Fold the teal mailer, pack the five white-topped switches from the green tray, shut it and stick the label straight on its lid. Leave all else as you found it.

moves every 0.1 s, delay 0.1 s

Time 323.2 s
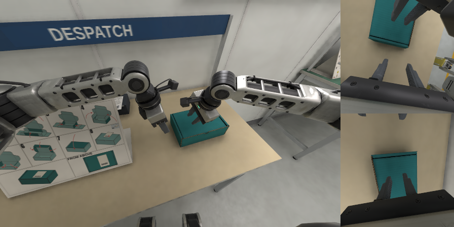C546 R514594335472591531457459581030e596546296 L489584315524597509531501405050e405539294 E497546

R439502518514487512500e473514514 L471475456497500508500
R440501517514487512500e471516512 L473477459497500507500
R440501517513486513500e469517510 L483486475498500505500
R439502518513486513500e467516509 L494496492
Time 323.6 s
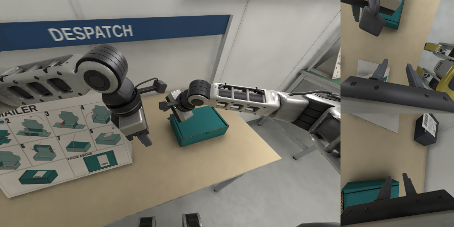C546 R487594343450577539452437561030e583553302 L478574297514599505531501405050e399533291 E497546

R440503518513487512500
R440501517513487512500
R440501517513487512500
R443501516513488512500
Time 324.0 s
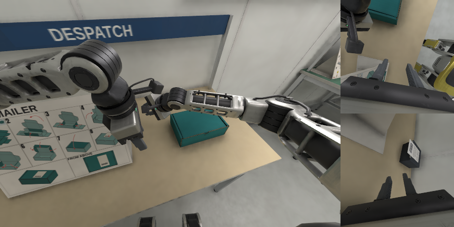C546 R461595351429559539454420538030e565558306 L477573296513599505531500405050e399533291 E497546

R461501511509492508500
R481500506505496504500
R490500503503497503500
R490501503503497503500
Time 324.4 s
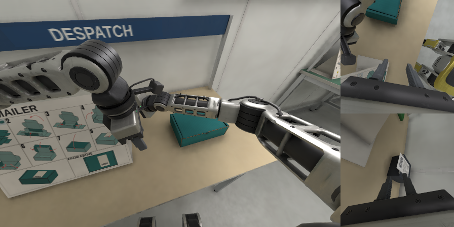C546 R446595355420547537460412524030e556558307 L477573296513599505531500405050e399533291 E497546

R489501503502498502500
R490500503502498502500
R491500503502498502500
R490501503502498502500
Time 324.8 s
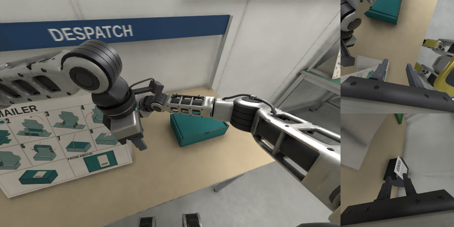C546 R441595356417543535462410520030e551556307 L477573296513599505531500405050e399533291 E497546

R490501502502498502500
R486501498501497502500e483480505
R485502496501497502500e474461508
R493500505503499501500e473456505
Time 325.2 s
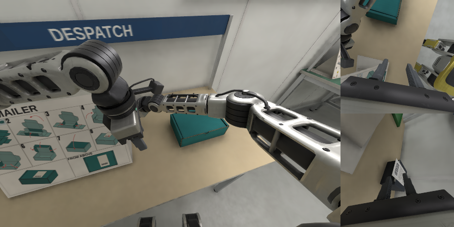C546 R435596355414539533464408516030e543546309 L477573296513599505531500405050e399533291 E497546

R501498510e483474502
Re495491500
hold
R500500500500500500500
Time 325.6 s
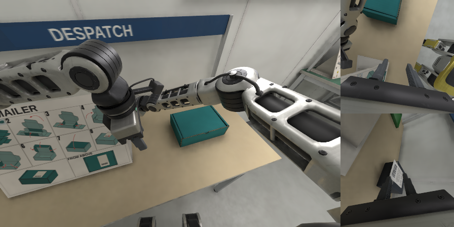C546 R435595358414538534465407514030e538539310 L477573296513599505531500405050e399533291 E497546

R499501500500500501496
R499503499501502503500e504511499
R499505498502504504500e504516499
R500506498503505505500e501508498
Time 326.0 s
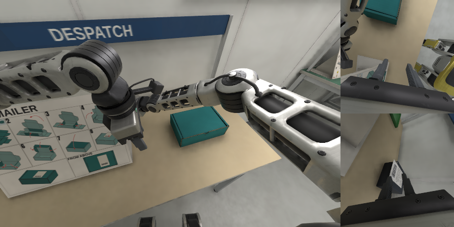C546 R435596357413535536468406514026e539543310 L477573296513599505531500405050e399533291 E497546

R500505499504505505500
R499506499503505505500
R499509498504508508500e497517495
R499512497507511512500e498533490
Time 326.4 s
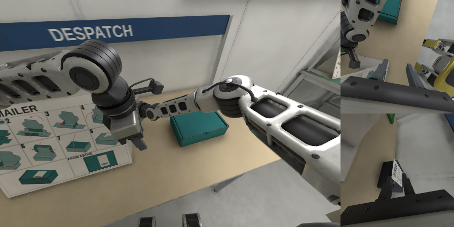C546 R435599357414525545477403511026e538547308 L477573296513599505531500405050e399533291 E497546

R496512499507511512500e491536487
R493510502505509509500e485529485
R489505506503506505500e483521486
R487503509e482515487
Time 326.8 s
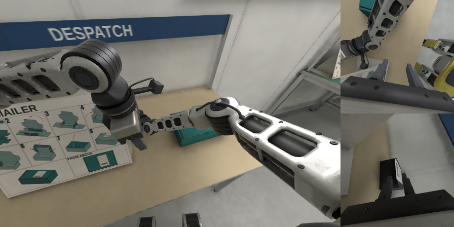C546 R432604357419508558493400505026e532560302 L477573296513599505531500405050e399533291 E497546

R485502511
R485502511
R491501507
R497500502500500500474
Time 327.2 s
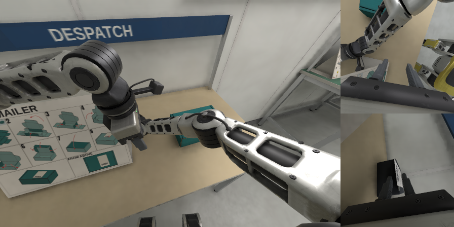C546 R426604361420507559494400504026e523563297 L477573296513599505531500405050e399533291 E497546

R500500501
hold
hold
hold
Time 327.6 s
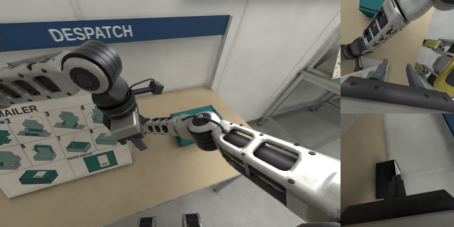C546 R426604362420506559495400504000e522563297 L477573296513599505531500405050e399533291 E497546

hold
R503489501
R507475501
R514467504
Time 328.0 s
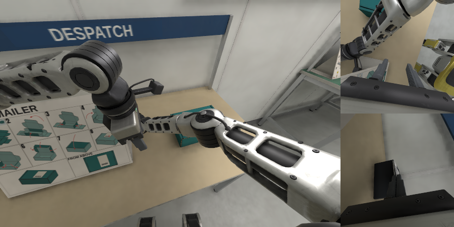C546 R427598362420507559494400504000e528560301 L477574296513599505531500405050e399533291 E497546

R520468506e530476520
R533476500500499501500e542476519
R547484491499498501500
R556490485499497501500
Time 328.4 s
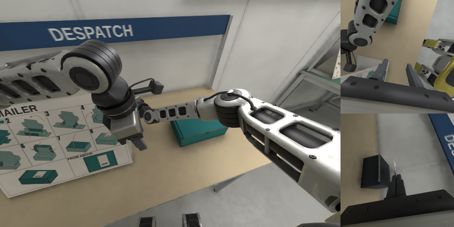C546 R442587362419507558495400505000e547550309 L477573296513599505531500405050e399533291 E497546

R558494481500496501500
R558496480500496502500
R558496480499497502500
R559496479499497501500e558490484
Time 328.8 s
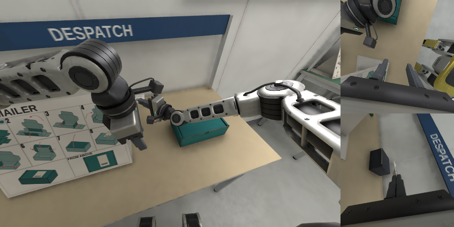C546 R468585353417506555496400506000e574546307 L477573296513599505531500405050e399533291 E497546

R559496479500497501500e555490479
R559497480500497502500e554491473
R560499481499497502500e550491469 L503500503500500500460
R561501484499497501500 L516502518500500499460
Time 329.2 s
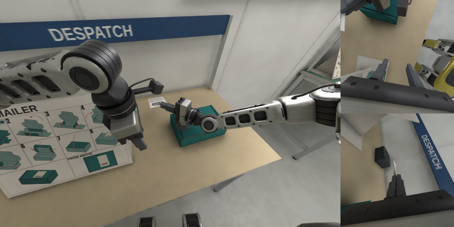C546 R494583345414505552498400506000e598541296 L478573297513599505531500405035e400533291 E497546

R561502486 L531504534501500497465
R562504488e539496457 L538504541501501496500
R562505488e535498454 L539504542501501497500
R562507489e528498456 L539504541502500497500
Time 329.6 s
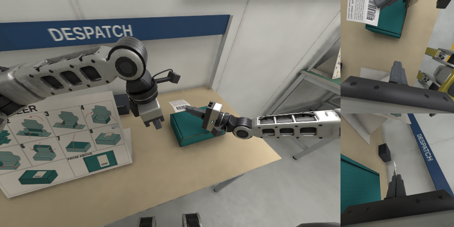C546 R522584339414505551498400507000e616538277 L493575313517598505531499405000e413534299 E497546

R558511492e520497464 L539505542502500496500
R545521497e509503481 L537507542502500496500
R530527501 L536509541502500497500
R515519502500500499500 L532512538501500498500
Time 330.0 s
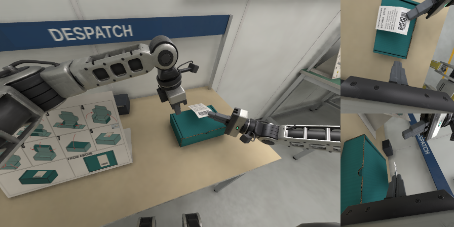C546 R542591337414505550498400507000e621539268 L509578332522597507531500405000e430536304 E497546

L529514534
L527515532
L526516532
L524516531
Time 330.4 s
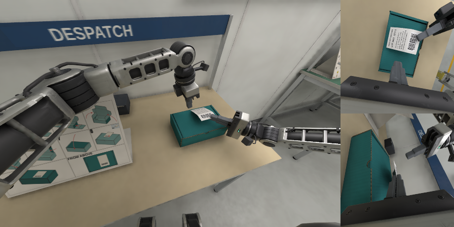C546 R543593337414506550497400507000e621540268 L521585346523597506530499405000e448538304 E497546

L523516530
L516511520
hold
L501500502
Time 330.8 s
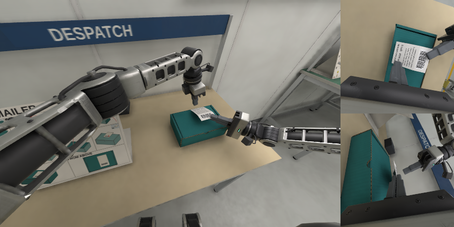C546 R542593338414506550498400507000e621540268 L528590354523597507530499405000e462538302 E497546

hold
hold
R502507500499499500500
R503513499498498500500
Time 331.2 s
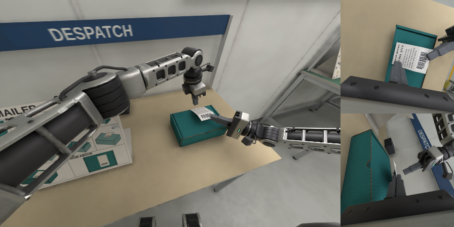C546 R543594338414506550498400507000e620540269 L528589355523597507531500405000e462538302 E497546

R503514498496499499500
R501512497494500498500 L501501499
R501510497492500497500e501502497 L507507495
R501508498489500497500 L514514492501500501500
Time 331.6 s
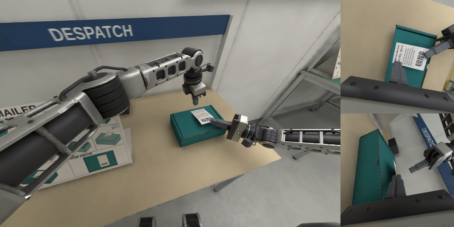C546 R544600336413512548495401516000e620541269 L529591354523597507531500405000e463539302 E497546

R500505500486500496500 L517517490
R499502501484499495500e502492498 L517516489
R499501501483500494500 L517516490500500501500
R500501502484500494500 L516516491
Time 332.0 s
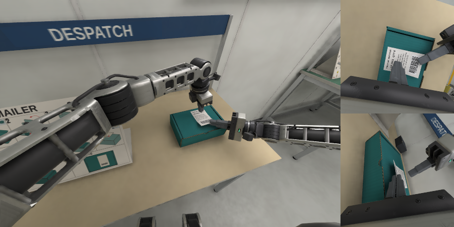C546 R544601336415530543487409538000e621537268 L537598350521597508531501405000e470542299 E497546

R500500501490500497500 L510515493
R500500501 L503514497
L500512500501500500500
R500500500500500500512e501503497 L500510500
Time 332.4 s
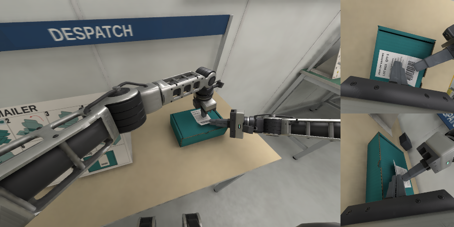C546 R544601337416536540485413546000e621535270 L539604348521597509531502405000e472545297 E497546

R500498501 L500507500
R500496502
hold
R502499500
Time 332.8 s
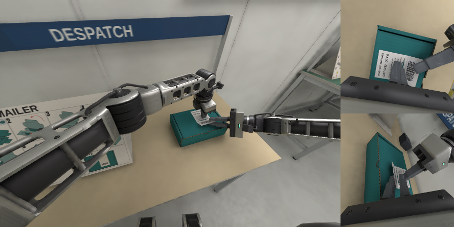C546 R544600338416536540485413546012e621535269 L540604348521597509530502405000e472545298 E497546

R510496495e506501486
R520491491e510500475
R528486488e511497469
R531482486501500500500e511495465 L500505500
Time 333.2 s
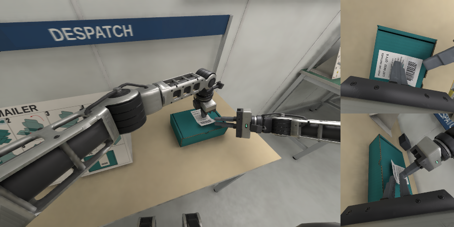C546 R551596334416536540485413546012e625535260 L540604348521597509530502405000e472545298 E497546

R534480485 L500497500
R535478485 L500488499499500500540e496492503
R535476484501500501500 L501486498500500500540e495490503
R532478484501500501540 L500493497500500500540
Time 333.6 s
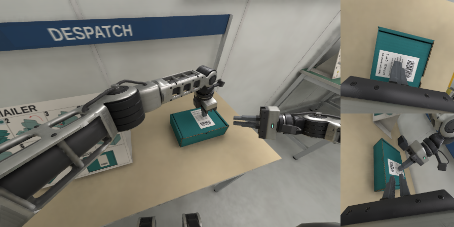C546 R567586327416535541485412545012e628533242 L540600347521597509530502405000e471542298 E497546

R520487491500500500540 L500500498500500500540
R506496498500499500540 L500504500500500500540
R500500500500499500540 L500508501500500500535
R499501500500500500537 L500510500
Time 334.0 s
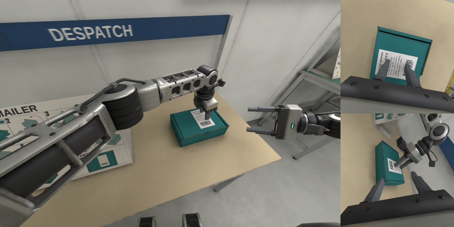C546 R572583324416535541485412545092e628533237 L540602347521597509530502405065e471543298 E497546

L501510500
L500510500
L500507500
hold
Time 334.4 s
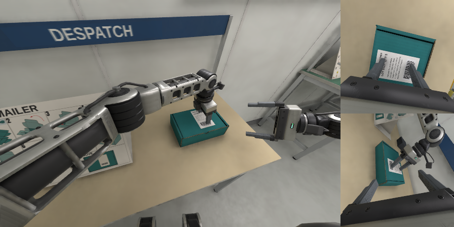C546 R572583324416535541485412545110e628533238 L540604347521597510531503405065e472545298 E497546

hold
L499504499
L496485497
L491464493498500500540
L482461487499500499540
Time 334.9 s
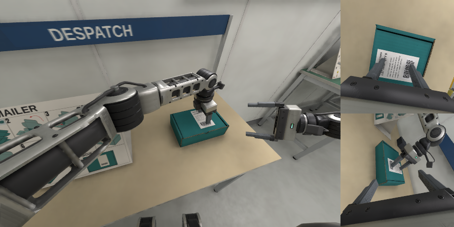C546 R572583324416535541485412545110e628533237 L538599346521597509531502405068e467541300 E497546

L472473479500500500527e453489514
L464480474e448490511
L460480471
L458480469
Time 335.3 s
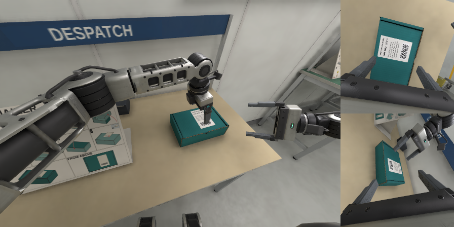C546 R572583324416535541485412545110e628533237 L526587336521597509531503405110e444537305 E497546

R500500500 L458480469499500500500
L458481469
L457481469
L469486477
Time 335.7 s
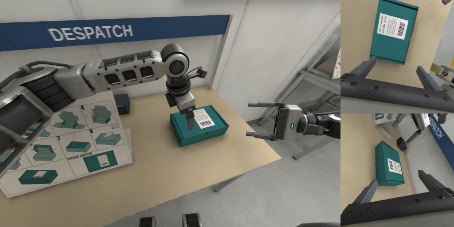C546 R572583324416535541485412545110e628533237 L507578323521597510531503405110e423535302 E497546

L486494490
hold
hold
hold
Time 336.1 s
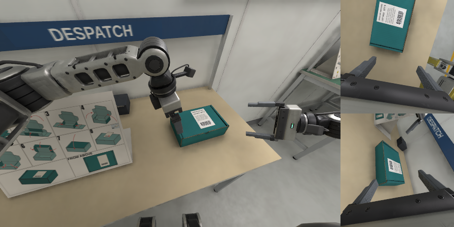C546 R572583324416535541485412545110e628533237 L501576319521597509531502405110e420535301 E497546

hold
hold
hold
hold
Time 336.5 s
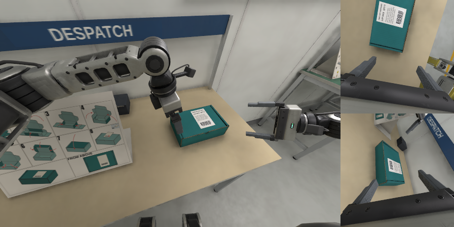C546 R572583324416535541485412545110e628533237 L501576319521597509531502405110e420535301 E497546

hold
hold
hold
hold
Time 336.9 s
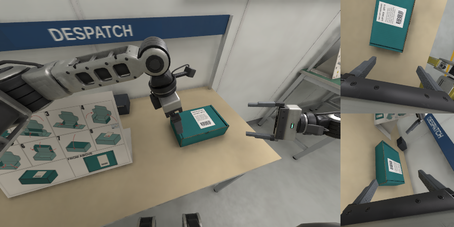C546 R572583324416535541485412545110e628533237 L501576319521597509531502405110e420535301 E497546

done
